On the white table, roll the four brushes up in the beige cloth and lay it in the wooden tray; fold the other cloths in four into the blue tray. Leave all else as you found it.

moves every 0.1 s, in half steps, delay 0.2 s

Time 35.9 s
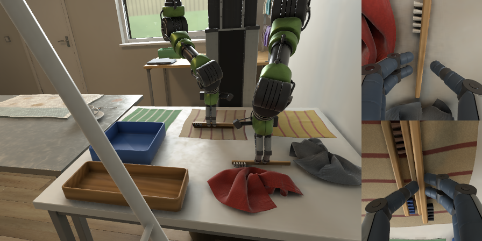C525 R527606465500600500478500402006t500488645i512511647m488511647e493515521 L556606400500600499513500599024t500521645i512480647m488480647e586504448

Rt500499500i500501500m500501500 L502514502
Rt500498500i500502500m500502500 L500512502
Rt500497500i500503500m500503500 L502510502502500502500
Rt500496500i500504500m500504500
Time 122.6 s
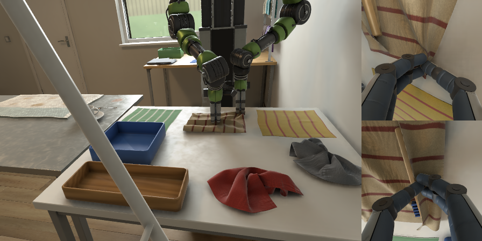C525 R530603465500600500488500401000t500495645i512501647m488506647e501513522 L562607493491588454520547586000t500508644i512499645m488498645e632509538

R500488502492500501500
R500488502492500501500i500481489
R498488502492500501500
R500488502490500501500
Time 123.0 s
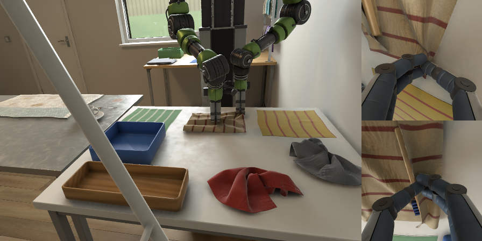C525 R530601465499600497488497401000t500495645i512501647m488506647e500513525 L562607493491588454520547586000t500508644i512499645m488498645e632509538

R500488502492500501500
R500490502492500501500
R500490500494500501500
hold
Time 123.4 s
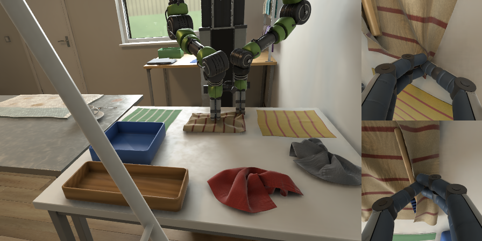C525 R530599465499600492489492401000t500495645i512501647m488506647e499514528 L562607493491588454520547586000t500508644i512499645m488498645e632509538

hold
hold
hold
R499496506498502500500
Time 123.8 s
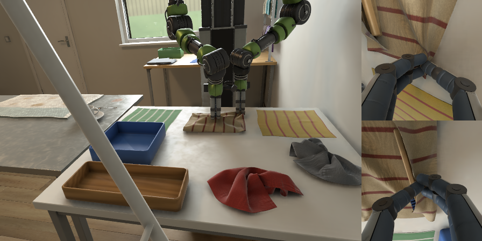C525 R530598465498599490489490401000t500495645i512501647m488506647e499514529 L562607493491588454520547586000t500508644i512499645m488498645e632509538

R499492508496502502500
R499488510494502501500
R499486512492502501500
R501488514492502501500
R501490516490502501500
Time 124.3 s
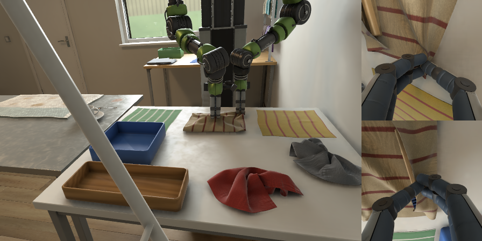C525 R530597466497599487488487402000t500495645i512501647m488506647e497515532 L562607493491588454520547586000t500508644i512499645m488498645e632509538

R503494514490502501500
R502500518490500501500
R502504518488500501500
R502506518488500503500
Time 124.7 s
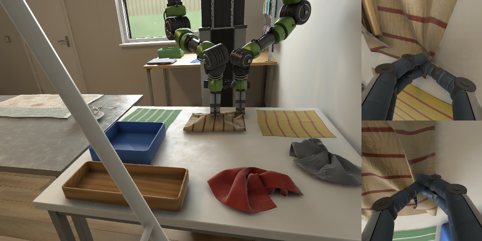C525 R530596468496598482487482403000t500495645i512501647m488506647e496515537 L562607493491588454520547586000t500508644i512499645m488498645e632509538

R502508518488500503500
R502510516488500503500
R502512516488500501500
R501512514488500501500
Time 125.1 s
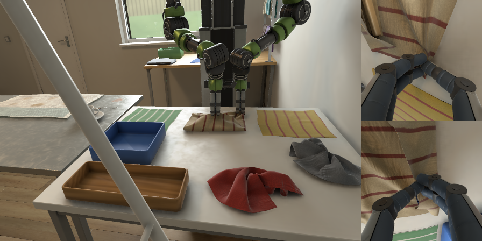C525 R531597471495597475487475404000t500495645i512501647m488506647e493516542 L562607493491588454520547586000t500508644i512499645m488498645e632509538

R501514514490500501500
R503514510490500501500
R501514508490500501500
R501514508492500501500
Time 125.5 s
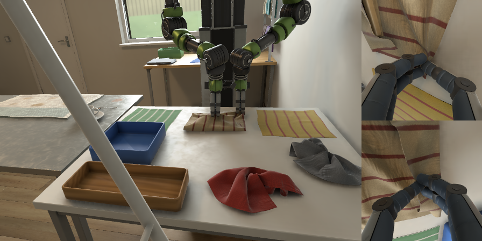C525 R531599473494595469487468406000t500495645i512501647m488506647e492516546 L562607493491588454520547586000t500508644i512499645m488498645e632509538

R499514508492500501500
R501512506494500501500
R500508504
hold
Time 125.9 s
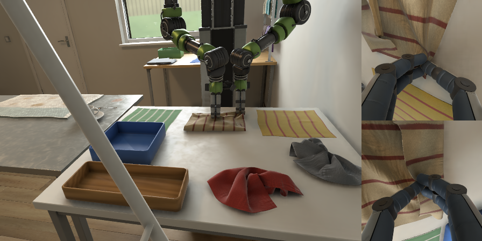C525 R531602474493593464487463408000t500495645i512501647m488506647e490515547 L562607493491588454520547586000t500508644i512499645m488498645e632509538

hold
hold
hold
hold
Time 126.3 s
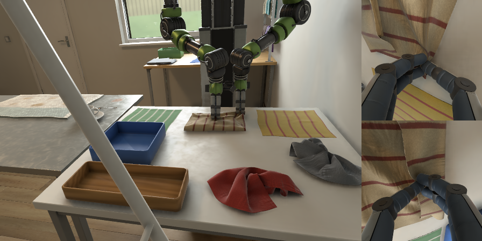C525 R531602474493593463488462408000t500495645i512501647m488506647e490515547 L562607493491588454520547586000t500508644i512499645m488498645e632509538

hold
hold
hold
hold
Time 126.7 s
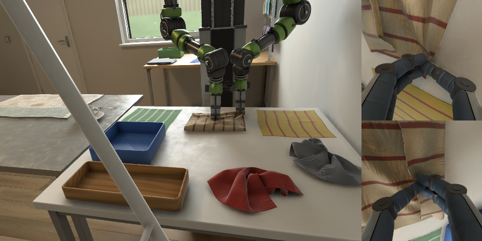C525 R531602474493593463488462408000t500495645i512501647m488506647e490515547 L562607493491588454520547586000t500508644i512499645m488498645e632509538

Rt500522487i500484491m500482491
R500500502t500509494i500497496m500494496
Rt500492499i500511499m500507499
R502502504t500486500i500513500m500512500
Rt500484501i500517501m500513500
R502500504t500494501i500508501m500505501
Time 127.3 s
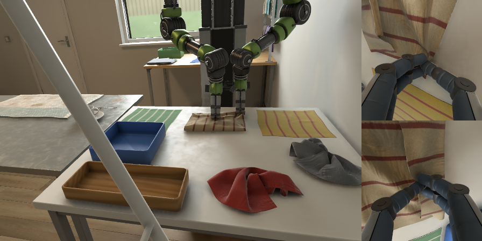C525 R531603474493593463488462408000t500492644i512506645m488508646e490515547 L562607493491588454520547586000t500508644i512499645m488498645e632509538

R499494506504500500500t500492500i500510500m500508500
R497488508506500499500t500495500i500506500
R495482512510500497500m500505500
R493480515512502497500
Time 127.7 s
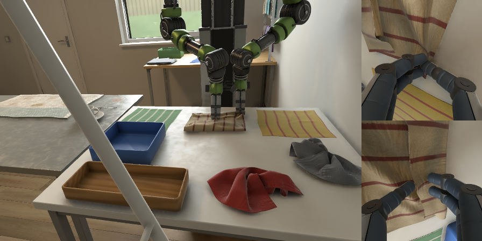C525 R532602475493593464488463408024t500479645i512520646m488520646e490515548 L562607493491588454520547586000t500508644i512499645m488498645e632509538

R488484519512502497500 L500500500502500498500
R486488523514502497500 L500500500506500499500
R479494530514502497500 L500500498510500497500
R475496534514504497500 L500500498512500497500
